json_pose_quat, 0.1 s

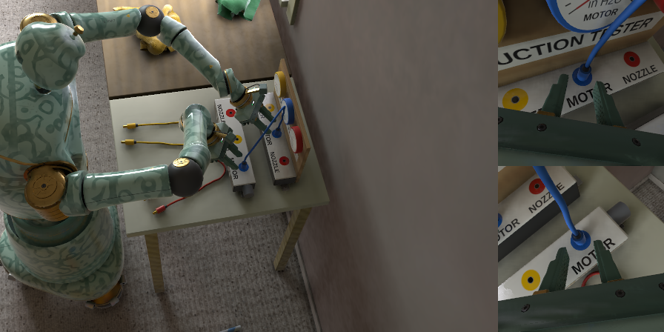R 598 -82 76, 56 -28 -78, -46 -89 -1, 35. L 728 24 75, 63 -39 -67, -54 -84 -1, 35. Base. Camera 320 -898 1652, 18 44 -88, 97 -21 9
{"right": {"position": [0.598, -0.082, 0.076], "rotation": [0.076, 0.916, -0.224, 0.325], "gripper": 0.035}, "left": {"position": [0.728, 0.024, 0.075], "rotation": [0.109, 0.876, -0.257, 0.394], "gripper": 0.035}, "base": [0.000, 0.000, 0.000]}

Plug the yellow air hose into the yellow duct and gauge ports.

{"right": {"position": [0.567, -0.064, 0.082], "rotation": [0.057, 0.943, -0.210, 0.253]}, "left": {"position": [0.693, 0.056, 0.083], "rotation": [0.081, 0.910, -0.236, 0.331]}}
